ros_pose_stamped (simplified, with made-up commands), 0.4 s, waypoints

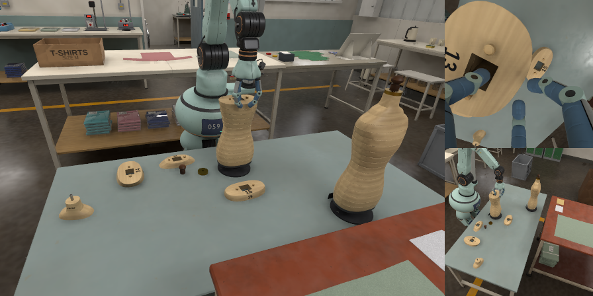R 336 11 310, 0 0 -100, 100 1 0, 45, tips 0 -49 146, 18 10 147, -18 10 146. Base. Camera 1167 -352 635, -82 28 -49, 31 95 3
pose: {position: {x: 0.3364, y: 0.0108, z: 0.3104}, orientation: {x: 0.703, y: 0.711, z: 0.002, w: 0.000}}
gripper: {position: 0.0445}
thumb: {thumb_x: 0.0000, thumb_y: -0.0491, thumb_z: 0.1462}
index: {index_x: 0.0181, index_y: 0.0103, index_z: 0.1470}
middle: {middle_x: -0.0182, middle_y: 0.0103, middle_z: 0.1463}
base: {forward: 0.0000, left: 0.0000, turn_left: 0.000}

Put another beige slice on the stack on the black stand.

pose: {position: {x: 0.3282, y: -0.0231, z: 0.3527}, orientation: {x: 0.734, y: 0.679, z: 0.002, w: 0.001}}
gripper: {position: 0.0453}
thumb: {thumb_x: 0.0000, thumb_y: -0.0493, thumb_z: 0.1463}
index: {index_x: 0.0184, index_y: 0.0105, index_z: 0.1471}
middle: {middle_x: -0.0187, middle_y: 0.0104, middle_z: 0.1466}
base: {forward: 0.0002, left: -0.0002, turn_left: 0.000}
